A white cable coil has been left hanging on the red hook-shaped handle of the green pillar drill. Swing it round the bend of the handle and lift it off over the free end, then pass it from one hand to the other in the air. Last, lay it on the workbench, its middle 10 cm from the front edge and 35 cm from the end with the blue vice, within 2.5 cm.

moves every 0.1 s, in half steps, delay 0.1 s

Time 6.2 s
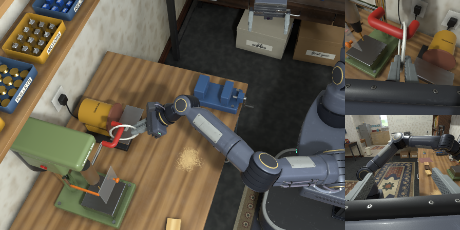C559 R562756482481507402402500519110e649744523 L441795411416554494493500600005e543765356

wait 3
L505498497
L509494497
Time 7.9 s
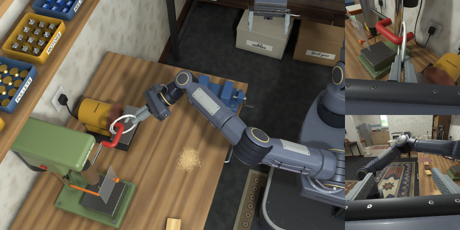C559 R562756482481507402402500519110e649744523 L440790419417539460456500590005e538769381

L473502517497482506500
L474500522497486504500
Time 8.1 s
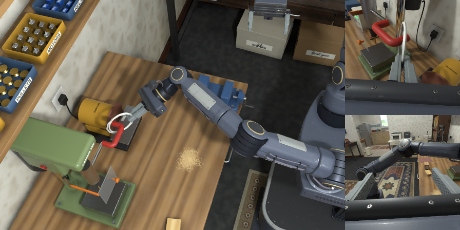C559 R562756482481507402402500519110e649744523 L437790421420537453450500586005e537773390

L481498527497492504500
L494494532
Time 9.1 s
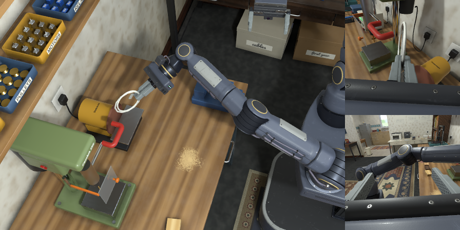C559 R562756482481507402402500519110e649744523 L445782437421535450447500585005e542775408

L503502496
hold
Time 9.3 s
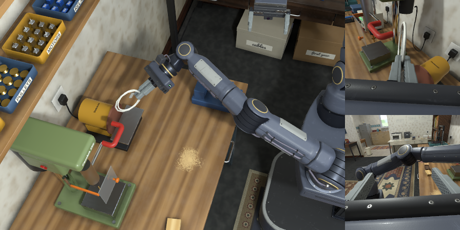C559 R562756482481507402402500519110e649744523 L445782438421535450447500585005e543775408

hold
R496504497504500499500 L505502497500502498500
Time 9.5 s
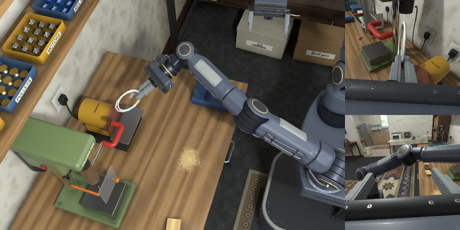C559 R562756482481507402402500519110e649744523 L445782437421535450447500585005e542775408

R491508496507502495496 L507504497497506495500
R481516493514504492500 L511506496493514493500
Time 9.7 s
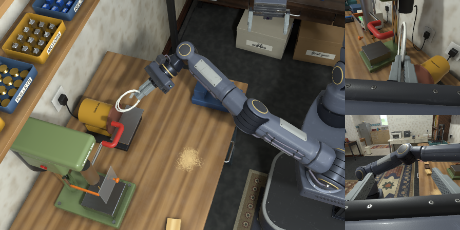C559 R561757482480509402402501520110e649744523 L446782438420536451448501586005e542774406

R475522490519506487492 L513508496490520490500
R468526488523508484500 L517512495486526487500
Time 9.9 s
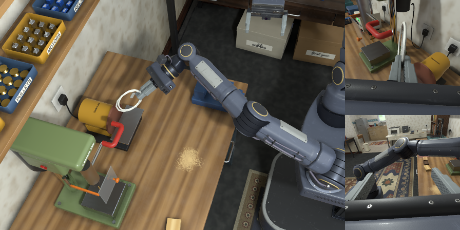C559 R558759481479516404402504522102e647744522 L447783437418537456455506589005e541771400

R463528489525510484496 L519514497484530485500
R461530489523510484500 L521512498482532485500
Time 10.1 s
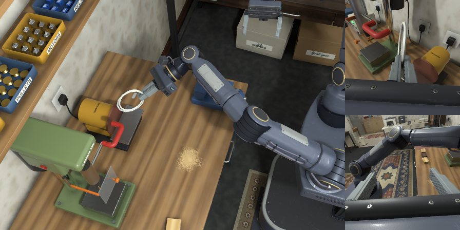C559 R555761481478524405403507524098e646743522 L448784438416538461462512592005e541769397

R461528489521510485496 L520514500482532487500
R463528489521510485500 L520514500482532489500
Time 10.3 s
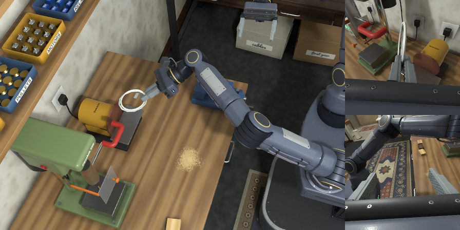C559 R550765479476534409405511529094e642743522 L451785438414541470477522595005e541765388

R464526487519510487495 L521514498482532489500
R466526488516510489500 L521512498482532489500e502488454
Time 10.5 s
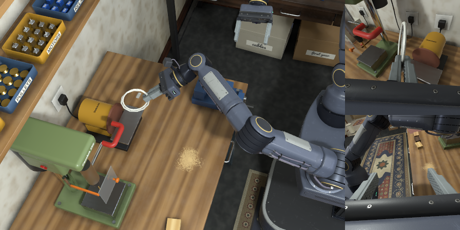C559 R546768478475542413407514533089e639743521 L453787438413543477489529595005e542763382

R465526490514510488496 L521514498481532491500
R465526490514510490500 L523514498481532491500
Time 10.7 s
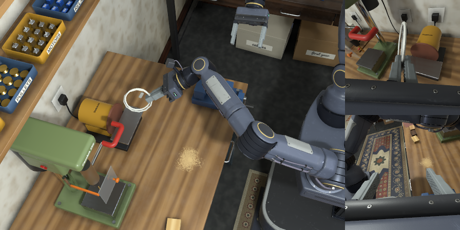C559 R542770478474547416409516537085e636744521 L455788438412545484501536593005e542762377

R466524488512508492495 L523514498479532492500
R468524488509508494500 L523514498479532494500
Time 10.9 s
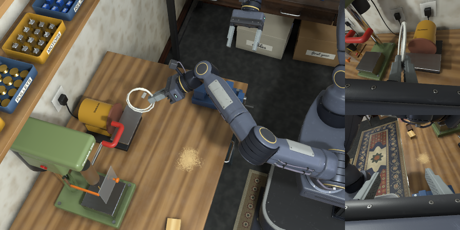C559 R538773476473552419410517541080e633744521 L457789438412546491513542590005e543760373

R466524488507508493496 L523516498479534494500
R468522488507508493500 L523512498481532495500
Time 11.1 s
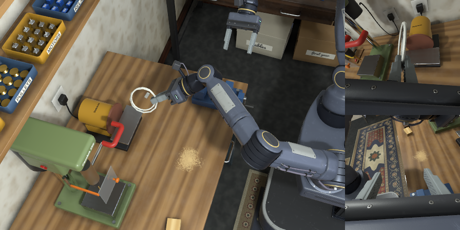C559 R535775476472554421411518543076e631744521 L459791438412547496522548585005e544759370

R468522486505506495495 L525514498480532496500
R466522486503506496500 L525514498480534498500
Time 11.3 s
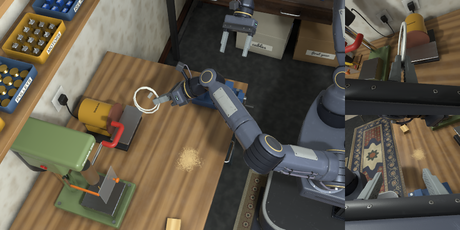C559 R531777474472557423413519546071e626745521 L462792439413549505535555576005e546757365

R466524488503506496495 L525516496480534498500
R466522486502506498500 L525514496480534498500
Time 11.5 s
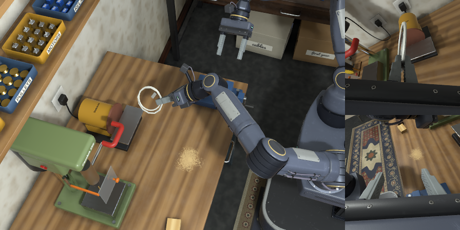C559 R528779473471557423414520547066e624746521 L464793438414550510542559569005e547757362

R466522486500506498495 L527514497482534501500
R464524485500506498500 L527514497481532503500
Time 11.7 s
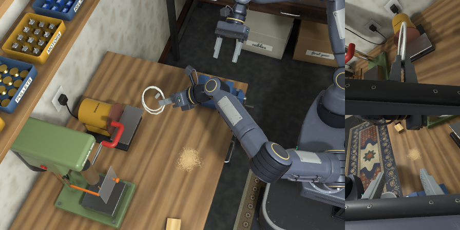C559 R523782472470558424416521550061e619748520 L467795438416551519552564556005e550755357

R462526485500504498495 L527516499481534503500
R460524483498504500500 L527516499481534503500e512498470
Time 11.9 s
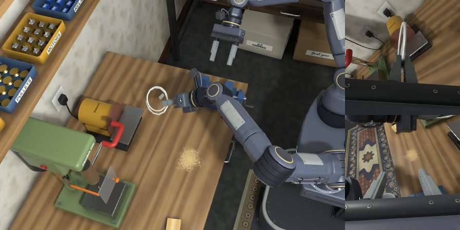C559 R519784470469558425417522551056e615750520 L470797439418552525557569545005e551754354

R460524483498504500495 L527516497481534505500e512498470
R458526482498504502500e461526503 L527516495481534507500e513496472
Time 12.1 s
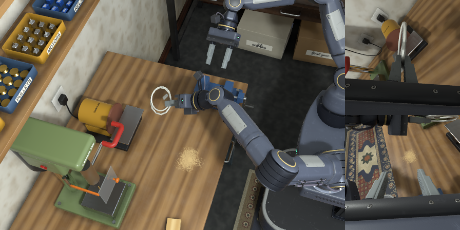C559 R515787469469558425417522552051e611752520 L472798439421553532561572532005e553754350

R456528482498504502495 L527514497482532507500
R453530481498504500500 L529516497482534507500
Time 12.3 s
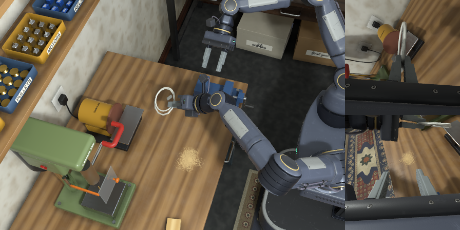C559 R510790467467557425418523553046e607755521 L475799438424553537562576520005e554753348

R451530479498504500494 L531516497484534509500
R449532479498504500500 L531516495484534509500
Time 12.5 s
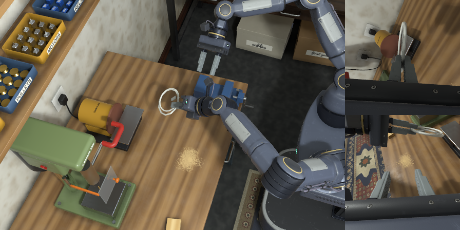C559 R506792466467557425418523553040e604756520 L477801438426553542562578510005e555753346

R445536480498504500494 L531516495484534511500
R441538477498504498500 L531518495486534512500
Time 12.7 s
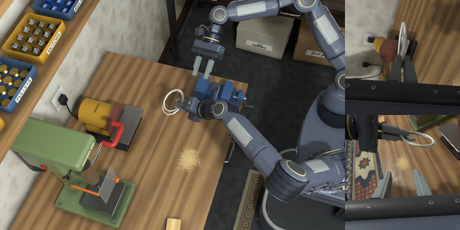C559 R499796463466556424419524554034e596761518 L481802438431553549558581494005e558752342

R439540477500504498496 L531518495486534512500
R443538480500504498500 L529516495488530510500e508506477
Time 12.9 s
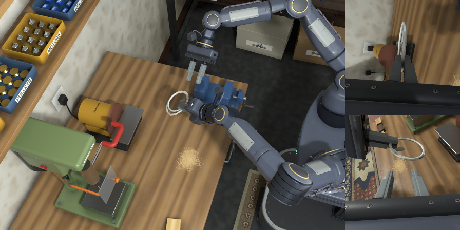C559 R492800461466556425420525555030e590765515 L484804438435553554554583483005e560752340

R449534481500504498500 L527512497490526510500e506508479
R464524485502504498500 L519510497495518507500
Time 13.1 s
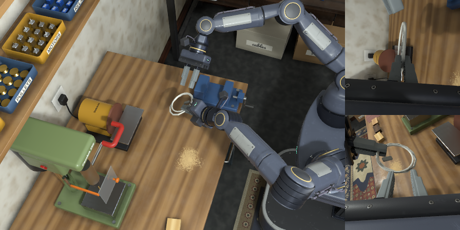C559 R486804459466557425421526556030e585769511 L487805438438553558549584475005e560753338

R475516490502504498500 L514508499497512506500
R489508496
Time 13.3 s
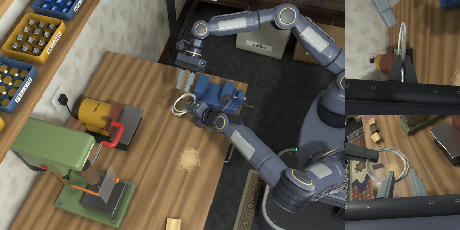C559 R484805458465557426422526557030e583770510 L488806438440553560546584473005e561753337

R498504498500500500497
R502500498500500500497 L502502500500500500500
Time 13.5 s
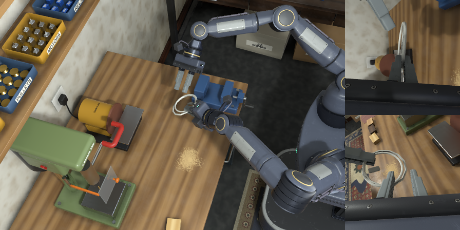C559 R483806458465558426422526557030e582771509 L489806438440552561545584471005e561753337

hold
hold
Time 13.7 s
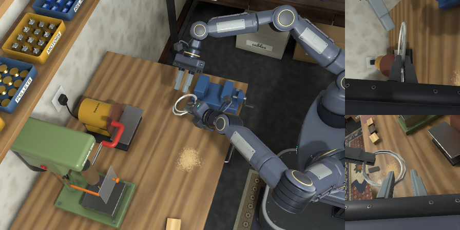C559 R483806458465558426422527557027e582771509 L489806438441553561545584471005e561753337

R502502498
hold
L502502498
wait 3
